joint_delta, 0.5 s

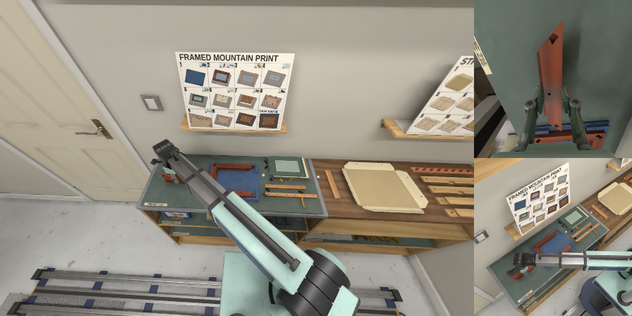R joints -48 86 121 121 0 -86 -38, 522 517 61, 0 0 -100, 100 -8 0, 30. Torso joints 664. Base. Head 2 50. Camera 32 174 829, 64 3 -77, 4 -100 0

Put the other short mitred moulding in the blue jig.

R601513452452500487683490
